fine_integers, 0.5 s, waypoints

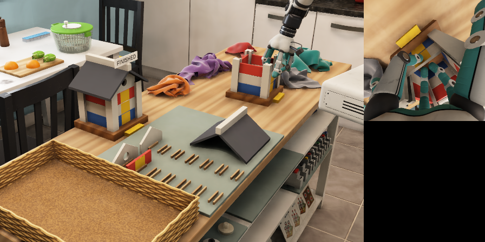R 606 -199 109, 13 26 -96, 93 31 21, 20, tips 0 -18 147, 112 -36 130, 11 15 147, -11 14 147, -112 -36 130. Base. Camera -343 1144 696, 66 -60 -45, -67 -74 1
60571,-19910,10944,-17657,-25070,-4483,2013,0,-1820,14683,11162,-3589,13021,1069,1473,14677,-1056,1431,14678,-11211,-3620,12978,0,0,0

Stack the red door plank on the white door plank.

59498,-18325,17628,-17701,-24981,-4476,2251,0,-1969,14683,11268,-3612,12913,1170,1572,14677,-1155,1581,14678,-11214,-3642,12967,0,9,-1
